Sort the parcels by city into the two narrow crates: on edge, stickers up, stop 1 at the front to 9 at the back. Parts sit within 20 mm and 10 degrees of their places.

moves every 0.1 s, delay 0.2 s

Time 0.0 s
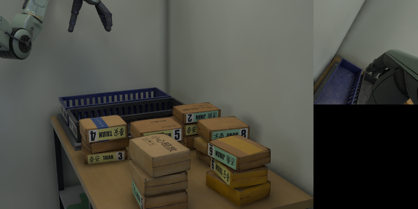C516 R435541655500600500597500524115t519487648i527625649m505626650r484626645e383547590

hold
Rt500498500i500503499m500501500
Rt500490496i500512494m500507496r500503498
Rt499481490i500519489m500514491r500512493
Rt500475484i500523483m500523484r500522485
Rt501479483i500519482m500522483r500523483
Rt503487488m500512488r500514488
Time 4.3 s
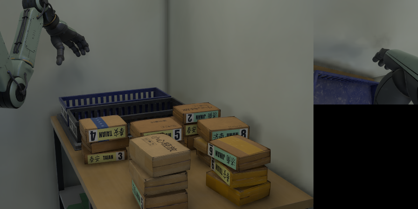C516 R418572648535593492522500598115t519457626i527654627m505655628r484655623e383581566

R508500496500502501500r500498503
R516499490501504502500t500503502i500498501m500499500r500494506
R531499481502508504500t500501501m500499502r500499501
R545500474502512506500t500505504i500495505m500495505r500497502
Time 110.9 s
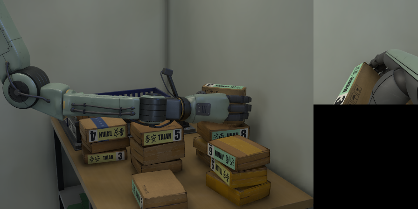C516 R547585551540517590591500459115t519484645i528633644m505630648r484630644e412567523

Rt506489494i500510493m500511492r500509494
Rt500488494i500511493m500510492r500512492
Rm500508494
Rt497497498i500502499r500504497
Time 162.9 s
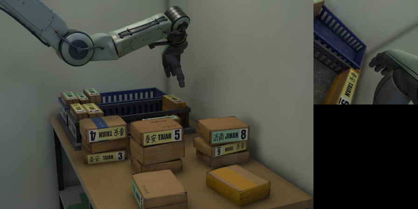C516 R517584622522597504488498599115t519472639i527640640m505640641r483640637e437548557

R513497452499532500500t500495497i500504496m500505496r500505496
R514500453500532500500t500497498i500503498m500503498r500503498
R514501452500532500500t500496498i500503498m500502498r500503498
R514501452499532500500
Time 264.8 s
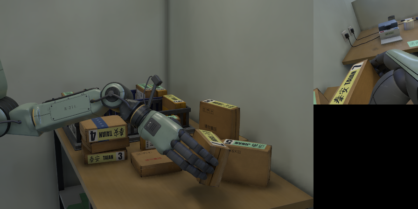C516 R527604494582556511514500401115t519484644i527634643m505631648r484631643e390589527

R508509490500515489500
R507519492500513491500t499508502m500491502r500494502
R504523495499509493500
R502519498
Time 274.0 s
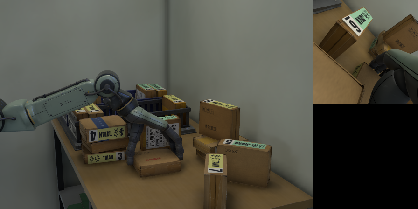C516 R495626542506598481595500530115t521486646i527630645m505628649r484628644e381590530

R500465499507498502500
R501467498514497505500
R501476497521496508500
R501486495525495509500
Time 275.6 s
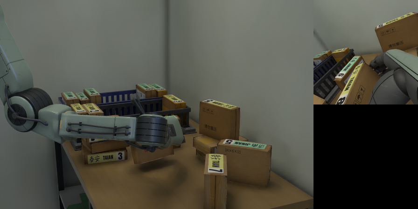C516 R494610543452545575584500554115t519485646i527631646m505628649r484628644e419578511

R500504501511497508500
R500504501506498505500
R499503500502499502500
R499501500501500501500
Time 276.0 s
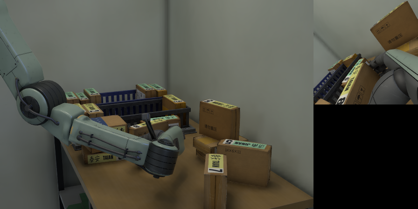C516 R494611543443521580581500558115t519485646i527631646m505628649r484628644e428572508

hold
hold
R500502500
R500505500t499506501m500492502
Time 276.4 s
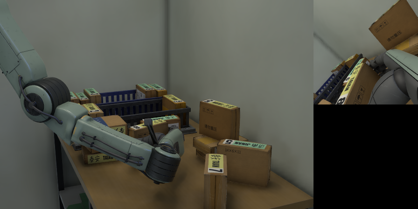C516 R493611543443520580581500558115t519485646i527631646m505628649r484628644e428572508

R500508500500500501500
R500509500500500502500
R499508500
R499505500t499505501i499494502m501494501r500496501
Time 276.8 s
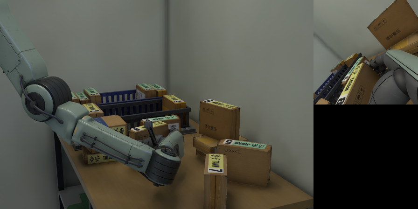C516 R493614543443519580581501558115t519485646i527631646m505628649r484628644e430570507

R500501500500500500500t500502500i500498500m500498500r500499500
Rt499500500i500501500m500501500r500501500
R500499500t499499500i500501500
Rt499499500i500501500m500501500r500501499
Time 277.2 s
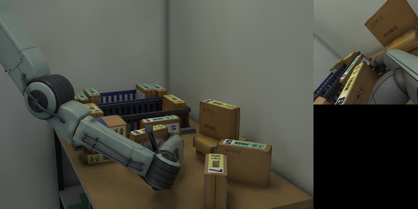C516 R493615543443518580581501558115t520484645i527632645m505629649r484629644e431569507

R501498500t500500499i500500499m500501499r500501499
Rt500496498i500502498m500503498r500503498
Rt500493495i500506495m500508494r500508495
R500499500t503489493i500510493m500510492r500511493
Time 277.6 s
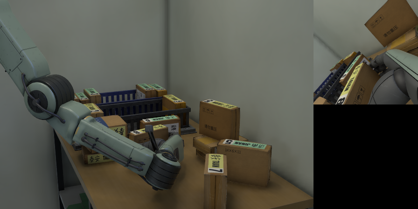C516 R493615543443518580581502558115t519482645i527633644m505630648r484631643e431570507

Rt499492495m500509493r500508494
Ri500504498r500505496
Rt499499499i500499500
R500499500497500498500
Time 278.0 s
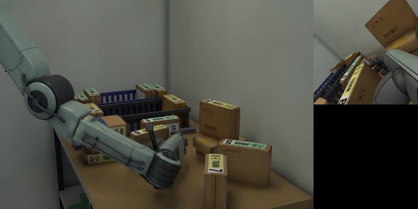C516 R493615543443519580581502558115t519471638i528643637m505642640r484641636e431570507

R500497499493500495500i500499501
R500495499489500492500
R500494499487500491500
R500493500487500491500
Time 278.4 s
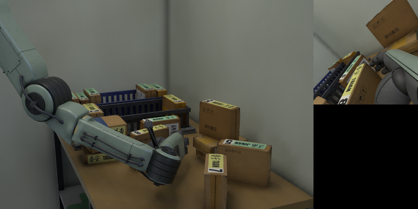C516 R494614543444528578581501558115t520471638i528642638m505642639r484642635e426574509

R500493500486499490500
R499492501484499489500
R499491502483500488500
R498491503482499487500
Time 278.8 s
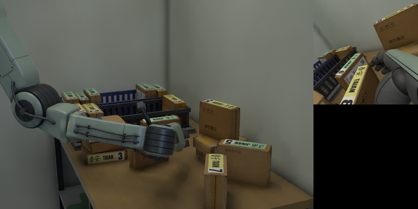C516 R494612542451556567581501558115t519471638i527642639m505642639r484642635e418578513

R497491503481499486500
R496492505480499485500
R495494507478499484500
R495495508477500483500
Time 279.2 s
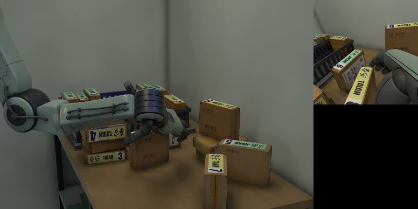C516 R494610542464579550581501558115t519471638i527642639m505642639r484642635e410583519

R494496508476500482500
R494498508475499482500
R495501507476499483500
R496502506478500485500
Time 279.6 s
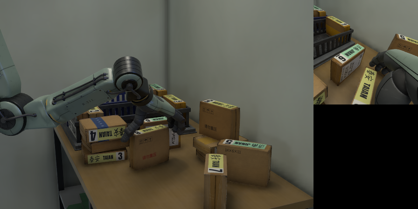C516 R492608544489598517581499558115t519471638i527642639m505642639r484642635e397587526

R497501504484500489500
R498501502490500493500
hold
R500501500499499499500
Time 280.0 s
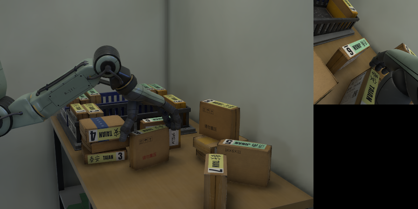C516 R491609545510599487581499558115t519471638i528642639m505642639r484642635e386589529

hold
hold
R500499499501500500500
R501498499t500502501i500497502m500498501r500499501
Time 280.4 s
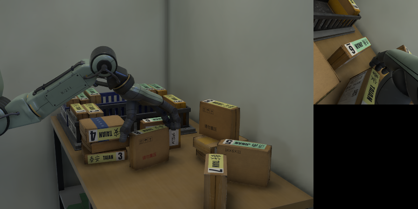C516 R491609545511598486581499559115t519471638i528642639m505642639r484642635e386589529

Rt500505503i500494504m500495504r500496504
Ri500494504m500495504r500495504
Ri500494504m500495504r500494504
Rt500501501i500495503m500494503r500494504
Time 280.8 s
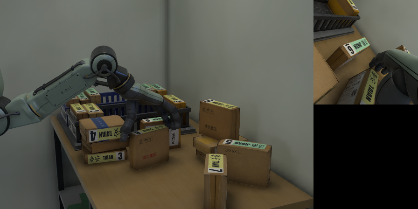C516 R492609545511598487581499559115t519475640i527637642m505638643r484639638e386589529

Rt500501501i500495503m500494503r500494503
Rt500502502i500500499m500495503r500495503
Rt500503502i500501499m500496503r500495503
Rt500504503i500502499m500495503r500496503
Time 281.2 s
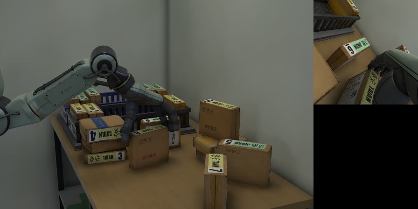C516 R492609545511598487581499559115t519477642i527632645m505631647r484632642e386589529

Rt500505502i500502499m500495502r500495502
Rt500506503m500494501r500494501
Rt500504501i500498501m500499500r500498501
Rt500509502i500495502m500497500
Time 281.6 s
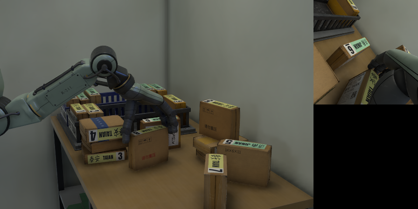C516 R492609545511598487581499559115t519480644i527634644m505628649r484627645e386589529

Rt500515503i500492503m500495500r500501500
Rt500514503i500492502m500492501
Ri500492503m500490502
Rt499509502m500489502
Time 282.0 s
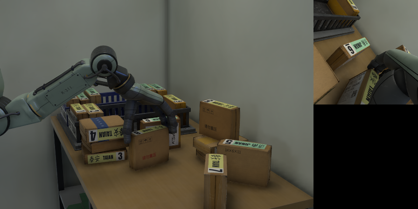C516 R491609545511598487581499559115t520487646i527631645m505629648r484626645e386589529

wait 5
R500502500
hold
hold
R500495500
R500486499
R500472499
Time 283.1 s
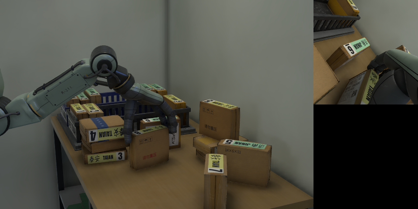C516 R491607545511598487581499559115t520487646i527631645m505628649r484626645e387589529

R500461500
R501454500
R501453501500499501500
R501457508500496501500t498508501m501490501
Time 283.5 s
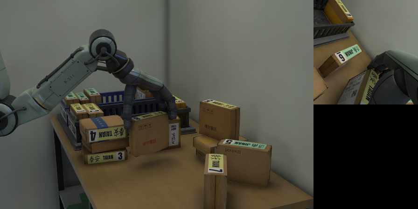C516 R492590545512598487581498559115t520487646i527631645m505628649r484626645e395588529

R502463518500492501500
R504475534500485500500
R505487550501478500500
R506495558501473500500
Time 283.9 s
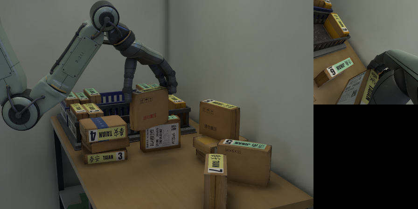C516 R493576556513598489569499573115t519487646i528631645m505629649r484626645e409584531

R507498561500472500500
R507500562501471500500
R506500562501471500500
R506499562501472500500
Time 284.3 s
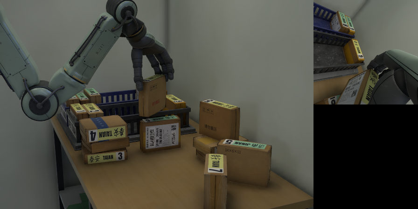C516 R495576583516599495532500595115t519487646i528631645m505628649r484626645e419579539

R507499562501472500500
R508500562502471500500
R507500561502472499500
R506499553502476499500
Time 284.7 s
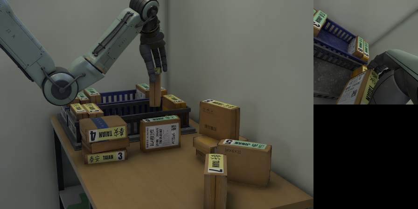C516 R497576607516599501494500600115t519487646i528631645m505628649r484626645e431570551

R504499541501481500500
R503499524501489500500
R502499510501495499500t498506501m501489501
hold
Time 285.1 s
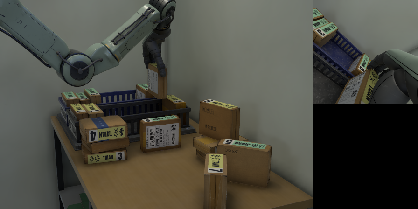C516 R499576626515599506466499594115t519487646i528631645m505628649r484626645e438560561

R500500500501500500500
hold
hold
R499503500
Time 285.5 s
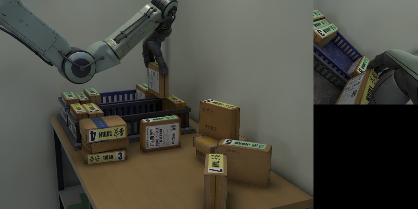C516 R499576627515599508464498593115t519486646i528630645m506628649r484626645e438560562

R498506500501500499500
R498514501
R498523501500499499500
R499530500
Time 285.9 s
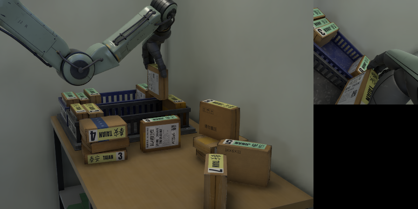C516 R498579627516598509464498593115t519486646i528630645m506628649r484626645e437562561

R499533500
R499533501
R498534503
R499530505
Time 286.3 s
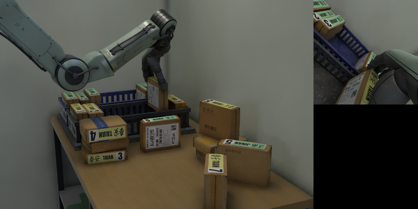C516 R498594627516598508464498593115t519486646i528630645m506628649r484626645e432566559

R500527505
R503517504
R506508503t499507501i499493502m500489502
R509502503
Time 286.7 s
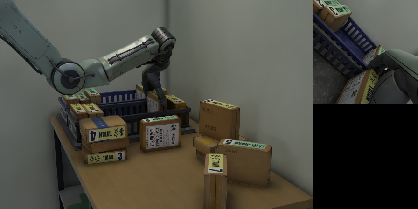C516 R498605629516598508464498593115t519486646i528630645m506628649r484626645e430568559

R511500503
R511499503
R509499503
R506500501
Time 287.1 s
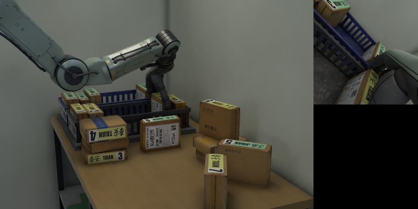C516 R502606631516598508464498593115t520486646i527630645m505628649r484626645e434564560

R504500499
R504501497
R504501496
R503501497t495507501
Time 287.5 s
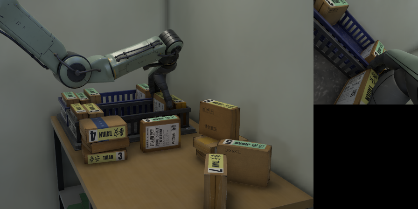C516 R504606631516598508464498593115t521486646i528630645m506628649r484626645e435563561

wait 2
Rt498504501i500496502m500494501
R502500499t501500500i500500501m500500501
R502499499t500500499i500500499m500501500r500501500
R502499499t500499499i500499499m500500499
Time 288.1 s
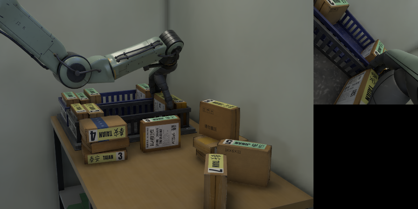C516 R504606630517598508464498593115t522485646i528633645m506630650r484626645e435563560

R501498499t499499499i499499499m500500499r500502499
Ri499501499m500501498
R500498500t498495498i500505497m500505497r500505497
Rt497492496i500507497m499507494r500508495
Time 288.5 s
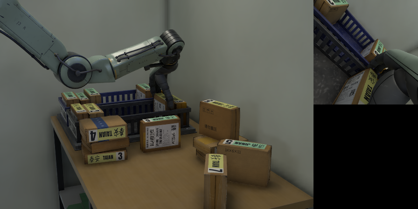C516 R505606630517598508464498593115t522484644i527633643m506631648r484628644e436563560

Rt498493497m499507495r500509495
Ri500502499m499503497
R500499500i500499500
R500493500i500498501
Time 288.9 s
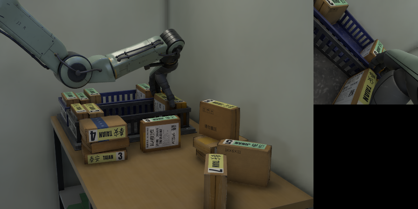C516 R505605630517598508464498593115t519476641i528639641m505638643r484637639e436563560

R500484500
R503471496500501500500
R507460490
R516458476500503501500
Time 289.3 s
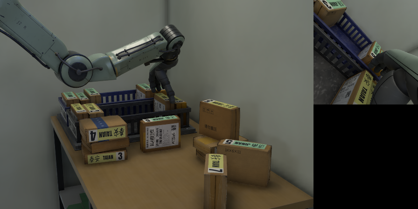C516 R506596629517598508464498593115t520476641i528637642m505638642r484638639e437562560

R526463461500505501500t500499499i500501500r500501499
R531476450500506501500
R531489445500506500500t500497498i500502498m500502498r500503498
R529497442499506500500t497495497i500505496m500506496r500505496
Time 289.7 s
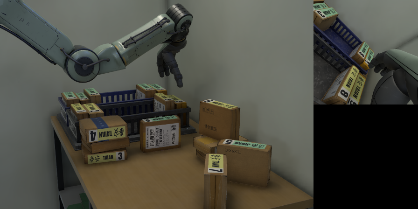C516 R516582614517598508470498595115t520475640i528638641m505638642r484639638e445557555

R527499441499507500500t500498499i500502499m500502499r500501499
R524500440499507500500t500496498i500504498m500504498r500503497
R521500439499506500500t501496497i500503497m500503497r500504497
R519500437499506500500r500504497
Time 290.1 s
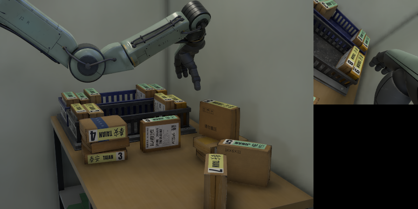C516 R528582588517598506480498598115t519471639i528641639m505641640r484642636e450555542

R516500437499507500500t500497498
R513500436499507500500
R510500436499506500500
R507500435499506500500
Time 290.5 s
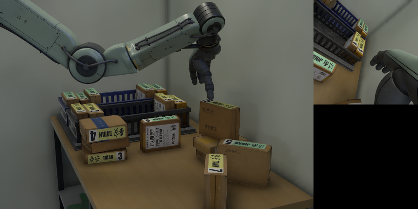C516 R536582559518598504490498599115t520470637i528644636m505645637r484646633e453552528

R504500434499507500500
R501500434500507500500
R498504435500506500500
R495514435499506500500
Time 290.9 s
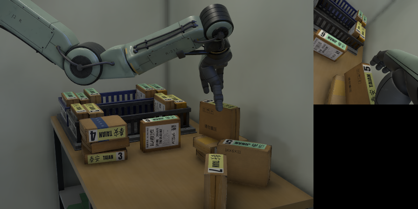C516 R539582530518598502500498600115t519469637i528644636m505645637r484646633e453550514

R493526435499507501500
R490536437499507500500
R488540442499506500500
R490533457499504500500
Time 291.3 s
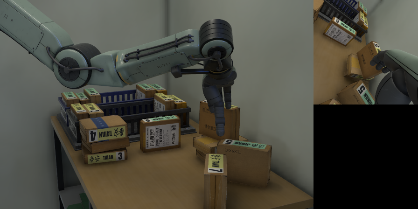C516 R537592501517598500510498600115t519469637i528644636m505645637r484646633e450550500

R494521474499503500500
R497510488
hold
hold
